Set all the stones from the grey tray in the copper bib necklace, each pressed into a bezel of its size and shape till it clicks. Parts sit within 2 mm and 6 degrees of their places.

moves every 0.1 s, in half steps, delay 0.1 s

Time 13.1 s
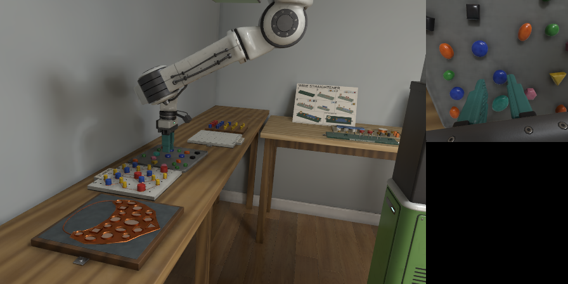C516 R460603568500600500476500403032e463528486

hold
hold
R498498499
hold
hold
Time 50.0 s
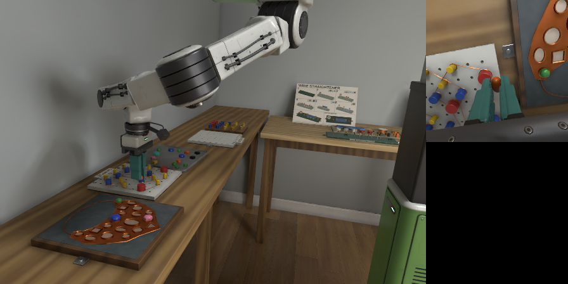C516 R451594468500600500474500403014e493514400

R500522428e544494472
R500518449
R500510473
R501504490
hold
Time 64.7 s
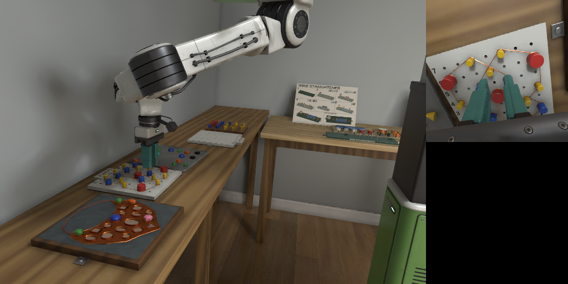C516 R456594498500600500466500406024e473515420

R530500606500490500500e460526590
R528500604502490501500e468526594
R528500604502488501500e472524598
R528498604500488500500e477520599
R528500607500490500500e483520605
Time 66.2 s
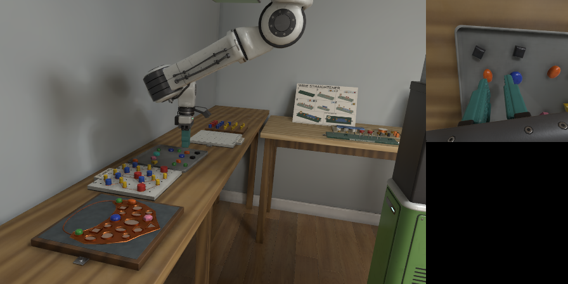C516 R477601577500600500493500400024e466528497

hold
hold
R500500500
R500502500
R500514500500502500500
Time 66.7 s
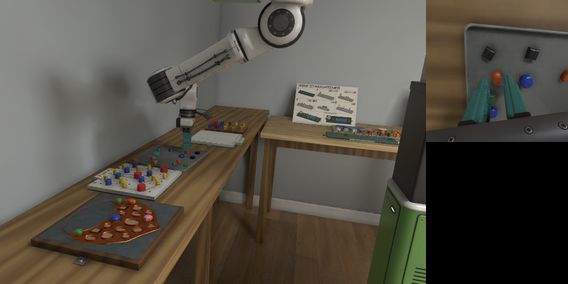C516 R478603580500600500495500400024e467529499

R500524500
R500526500
R500518500
R500510500
R500502500
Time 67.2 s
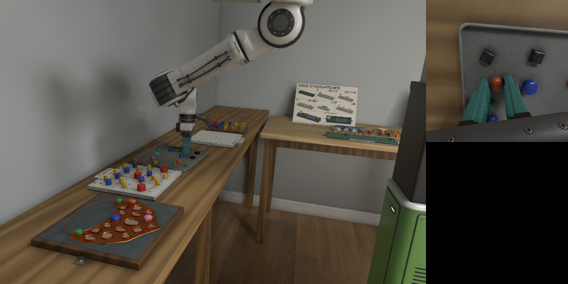C516 R478608580500600500494500400024e469532499

hold
hold
R500500500500500500476
hold
hold
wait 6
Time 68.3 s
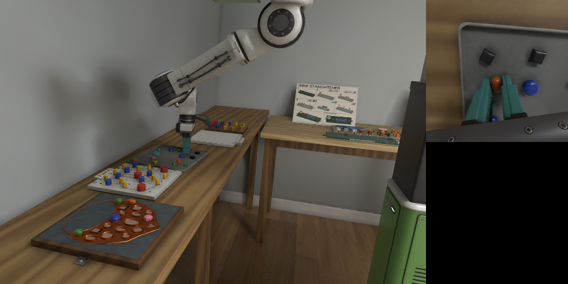C516 R478608580500600500494500400016e469532499

hold
R500490500
R500476500
R496460486e482480484
R490452460500502500500e473478458
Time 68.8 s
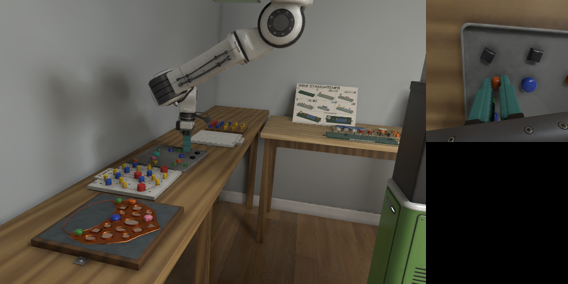C516 R478605580500600500494500400014e469531499

R484450430e471482430
R482456412498504499500e473484410
R479466399498504499500e477486399
R477480392498504499500e486492392
R474492390e494494388
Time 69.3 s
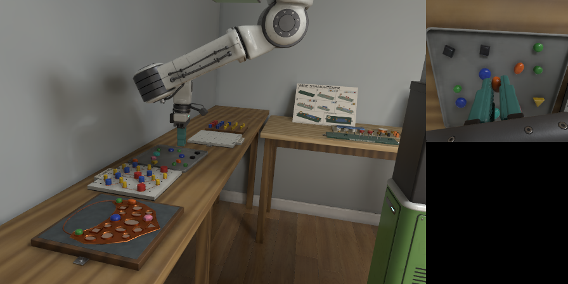C516 R473594559500600500491500400014e462526480

R474498390498504499500e503492388
R476500388e510490389
R476500388500504500500e517486390
R474500390e523484392
R474500390500504500500e529480395
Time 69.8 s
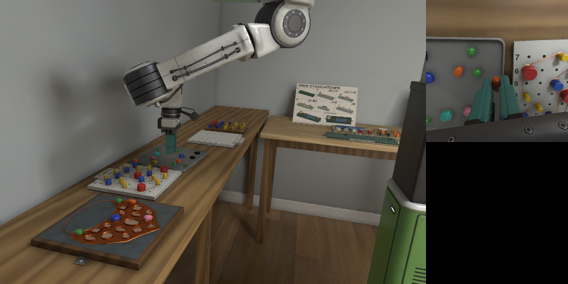C516 R466594529500600501488501401014e463524450

R477500390e533476399
R474498390497504500500
R474500390
R476500391500504500500
R476500391e554470414
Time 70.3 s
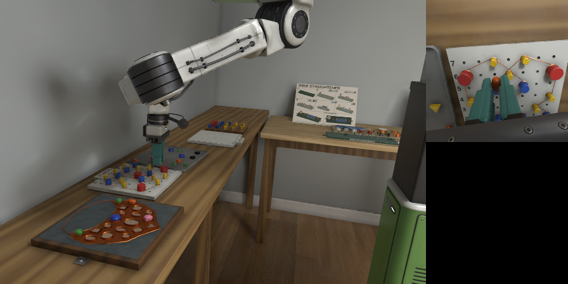C516 R460594500500600500485500401014e473518423

R476498391498504499500e553468424
R474498390e555468431
R474500390500504500500e560470435
R476500388e560470441
R477500390500504500500e558472449
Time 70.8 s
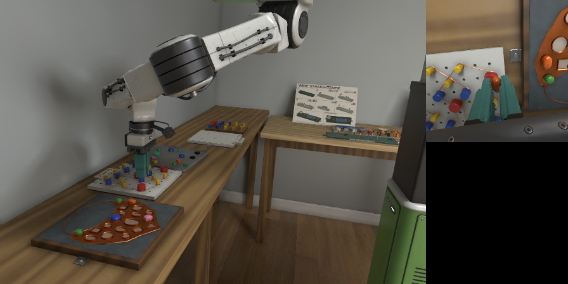C516 R453594471500600500481500402014e488510402

R474500390e554474457
R474498390499504502500
R476498391
R476500391500504500500
R476502391e537488479
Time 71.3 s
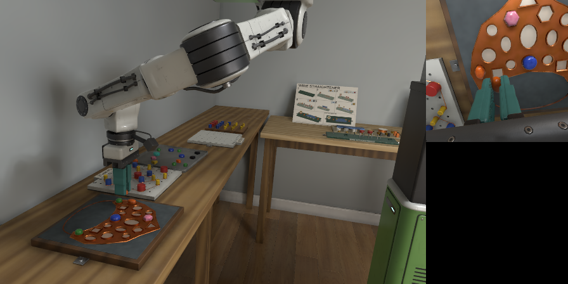C516 R447594441500600500478500402014e503504391

R474504390500504500500e530490484
R475510395499504502500e526500488
R478518404e518508495
R482520420499502502500
R486520440
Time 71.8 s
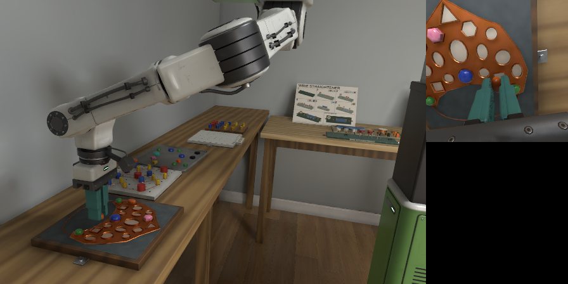C516 R440596414500600500476500403014e511503387

R492514464500502500500
R498506485
hold
hold
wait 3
R502500501
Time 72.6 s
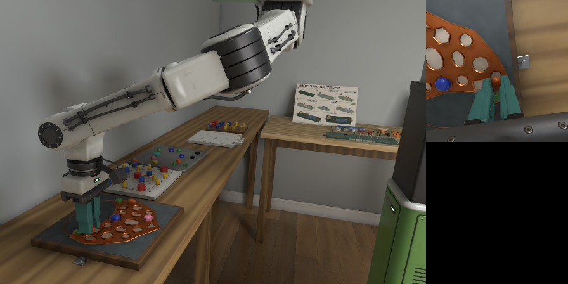C516 R439599407500600500474500403014e511506387

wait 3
R500508500
R500518500
R500522500
R499516502
R499508502
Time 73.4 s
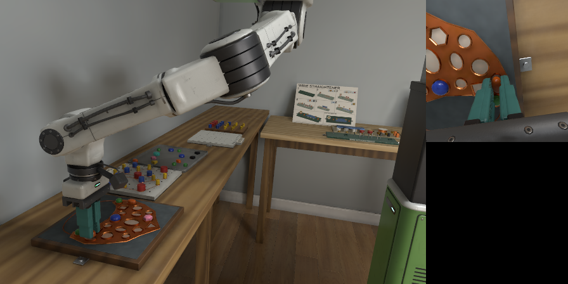C516 R439602407500600500475500403014e511508388

hold
R502500501
hold
R502500501500500500510
R500500500500500500506
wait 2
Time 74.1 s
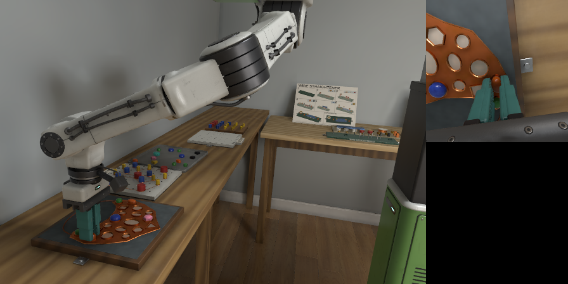C516 R439603407500600500475500403014e511509388

R500498500
R502490501
R502482504
R504484514
R506494524e496490499
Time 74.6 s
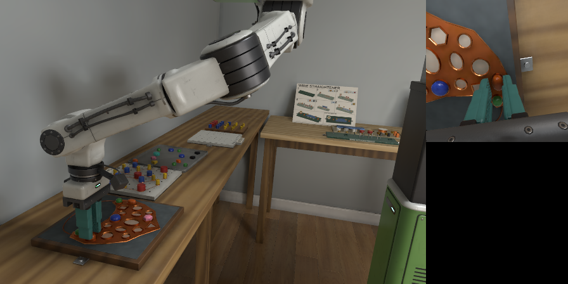C516 R439602408500600500475500403020e511508388

R505504518
R502512507
R502516501
R500518500
R500518500
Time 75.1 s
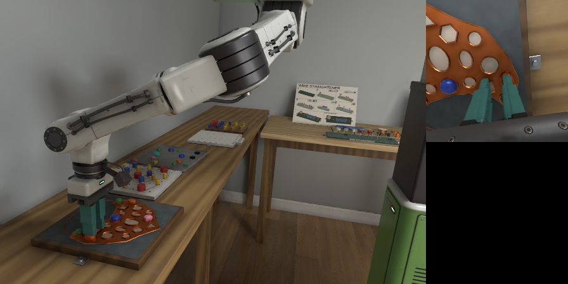C516 R440602411500600500475499403020e511507388

hold
hold
R502502501501502498505
R503486505
R509472529
R516464557502502501500
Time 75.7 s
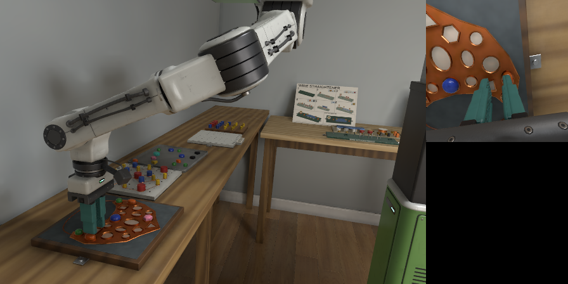C516 R440600412500600499474499403020e510507388

R524468585502504501500e490478499
R529474597500504500500e482480503
R529484603500504500500e472492510
R531492604501504498500e468502515
R532496606501504498500e464510519
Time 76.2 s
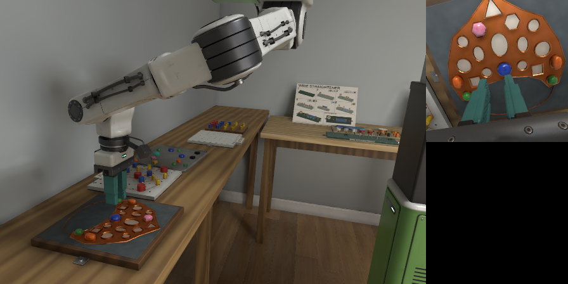C516 R447594436499600500471499404025e507502388

R532500606500504500500e458512524
R531500607500504500500
R531500604501504498500
R530498606501504498500
R531500604500504500500e441524549
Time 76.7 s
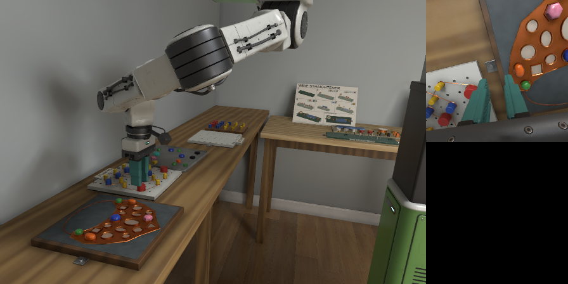C516 R455594463500600500468500405025e496506395

R531500604500504500500e440522553
R531500604500504500500
R532498606500504500500
R531500607500504500500
R530500606500504500500e443528583
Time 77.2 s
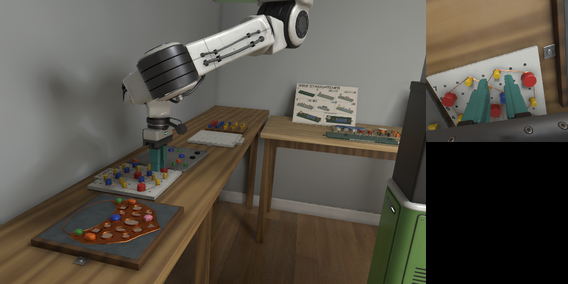C516 R464594492500600500464500407025e480514411

R531500604500506500500e448526590
R531498604e455530594
R531498604503504500500e461528599
R531500604502504501500e464524602
R531500604500504500500e470522607
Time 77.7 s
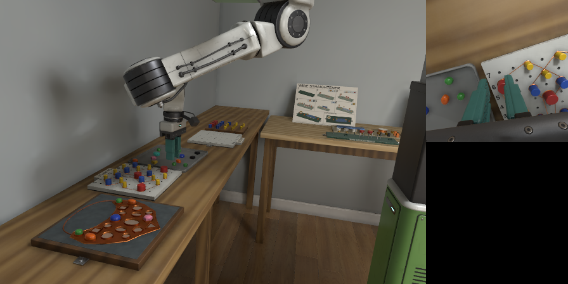C516 R472593519500600500460500408025e467521435

R532500606500504500500e477520611
R531500604500504500500e484516609
R531508604502504501500e493516608
R529516603502504501500e501518605
R527526593501504498500e508520597
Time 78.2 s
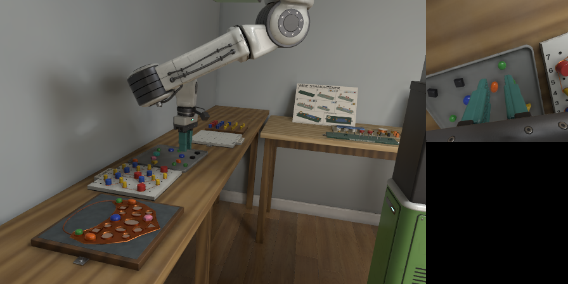C516 R480595547500600499457499410025e462526465

R524532582501504498500e512518583
R518534561
R513528540502502501500
R507516519
R502504507
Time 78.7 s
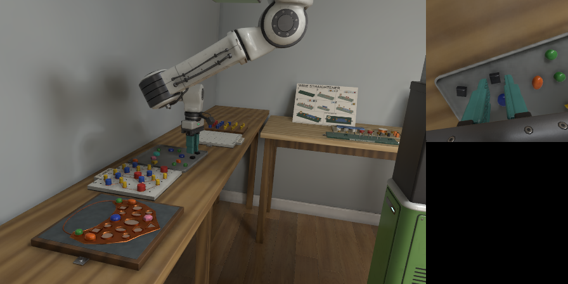C516 R485603564500600500455500411025e465531485

hold
hold
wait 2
R500514500
R501526498
R501528498
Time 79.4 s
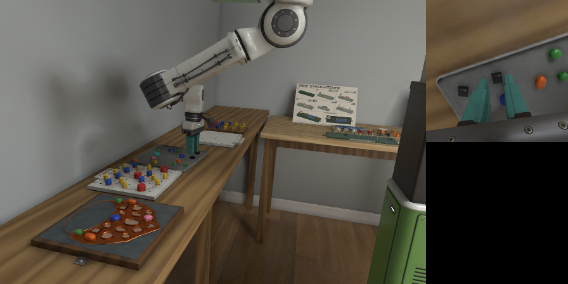C516 R485604565500600500455500411025e465532485

R500518500
R502510501
hold
hold
hold
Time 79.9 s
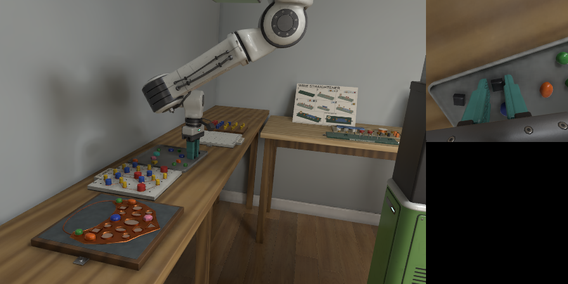C516 R485608565500600500455500411025e467534485

R498498499500500500475
hold
hold
hold
hold
hold
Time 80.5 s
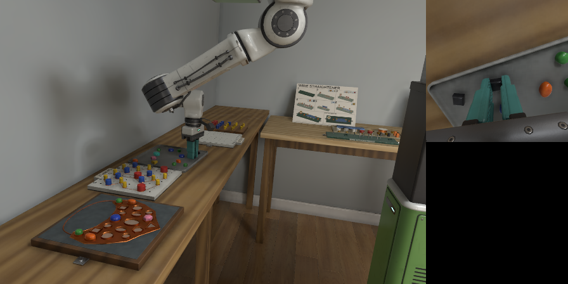C516 R485608565500600500455500411016e467534485

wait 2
R502492501
R502476501
R496462486e485480487
R487454460500498500500e479474460
R479452433500496500500
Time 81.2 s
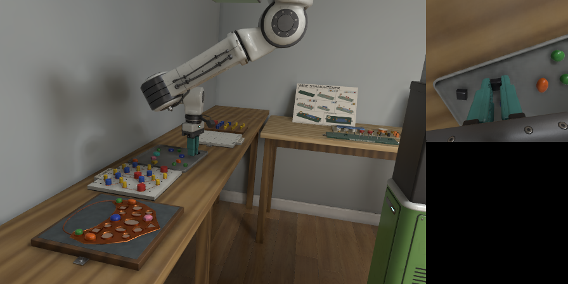C516 R485604564500600500455500411016e465532484

R475454417500494500500
R470466404498494499500
R468480397498494499500e499480395
R468492394e506478391
R468496394499496502500e514480390
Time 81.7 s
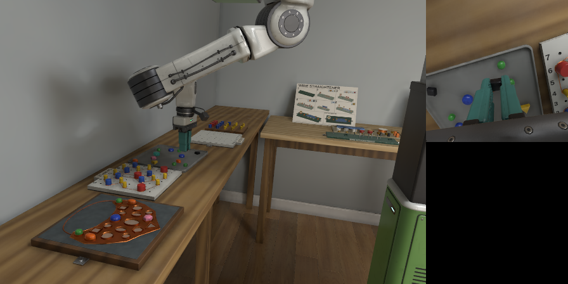C516 R478594542500600500459501409016e462527460

R468500394500494500500e523480392
R465500395498494499500
R468500394498494499500
R468498394
R468498394500496500500e545470406
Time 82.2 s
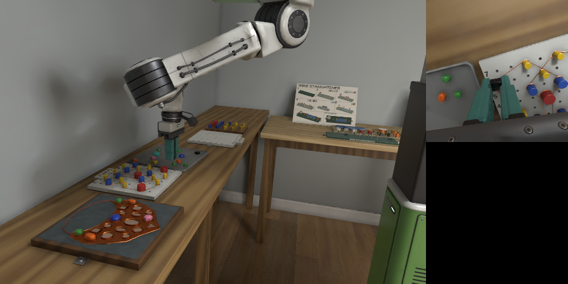C516 R469594513500600500463500407016e469521432

R465500395500494500500e548466412
R466500396500494500500e553468419
R468500394499494502500e555468426
R468500394499494502500
R468500394
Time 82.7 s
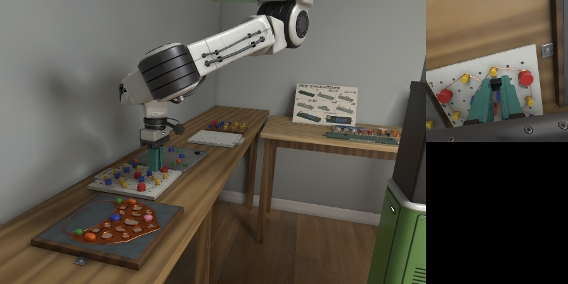C516 R460594485500600500468500405016e482513408

R466500396498496499500
R466504396498494499500e551476454
R467510399500494500500e549484463
R471518405500496500500e545494470
R475520422500496500500e533500481
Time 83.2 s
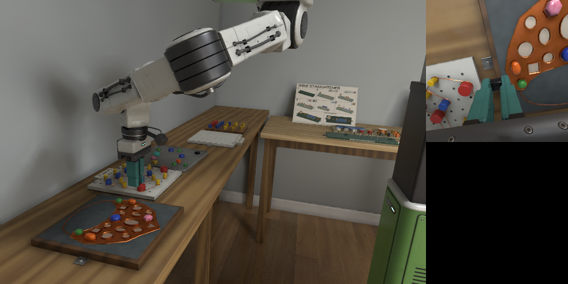C516 R451595457500600500472500404016e497507395

R482520442499496502500e521502489
R489514467e511500494
R496506486
hold
R500500500
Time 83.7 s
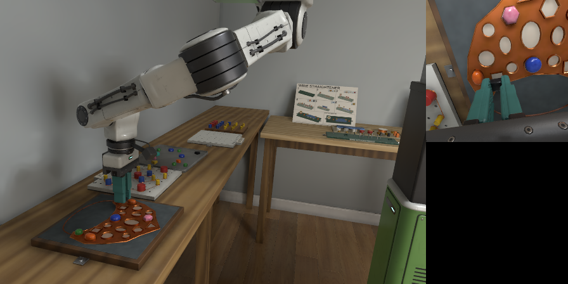C516 R447599444500600500474500403016e502507392

hold
R500504500
R500514500
R500520503
R500520503
R500514500
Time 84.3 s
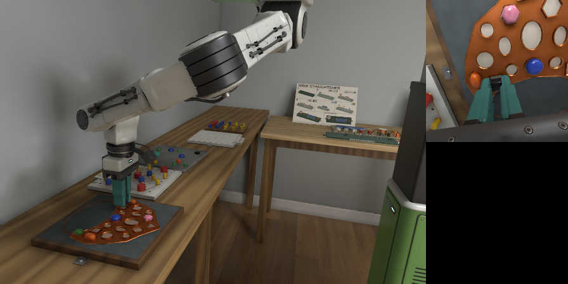C516 R447602444500600500474500403016e502509393

hold
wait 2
R500500500500500500510
R500500500500500500506
hold
hold
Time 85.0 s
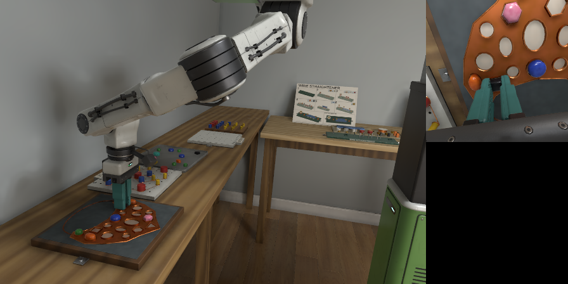C516 R447603444500600500474500403019e502510393

hold
hold
R500494500
R501486498
R499482492
R494488479
